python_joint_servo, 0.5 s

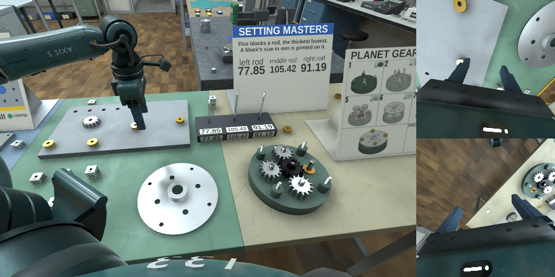R joints -16 134 39 100 -46 96 -146, 382 -291 334, 0 0 -100, 0 100 0, 110. L joints 113 82 -109 108 -85 93 -25, 387 421 114, 0 -1 -100, -77 -63 1, 68. Torso joints 372. Base. Head 30 43. Camera 100 42 445, 63 37 -69, 51 -86 0
right.servo_j([-0.278, 2.337, 0.673, 1.743, -0.797, 1.670, -2.556])
right.gripper.move(0.110)
left.servo_j([1.981, 1.435, -1.908, 1.882, -1.484, 1.617, -0.445])
left.gripper.move(0.068)
torso.move(0.372)
base.move(0.000, 0.000, 0.000)
head.move(0.532, 0.756)

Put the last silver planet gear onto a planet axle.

left.servo_j([1.944, 1.572, -1.839, 1.579, -1.558, 1.682, -0.778])
head.move(0.531, 0.755)
